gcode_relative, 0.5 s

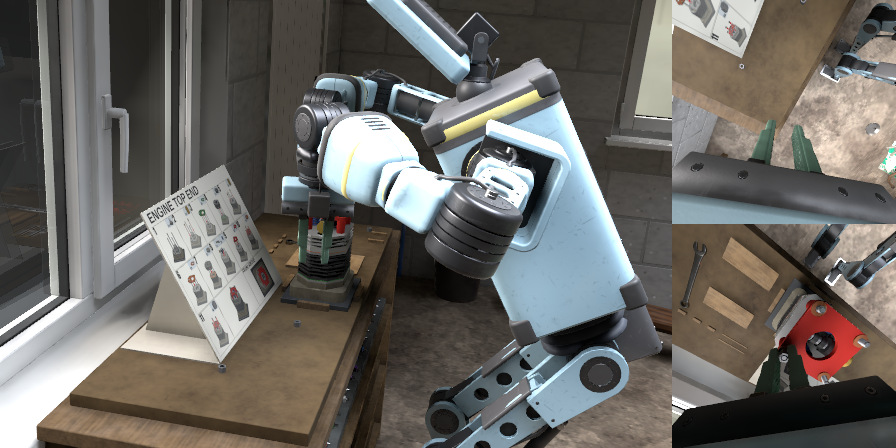R 448 -97 232, -1 0 -100, -75 66 0, 12. L 348 391 273, 2 -4 -100, -97 -26 -1, 24. Base. Camera 128 1473 665, 16 -94 -29, -98 -19 7

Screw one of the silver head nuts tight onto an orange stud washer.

T1 G91 G1 X-0.3 Y0.2 Z-0.2 A0.0 B0.0 C-35.2 S0.0
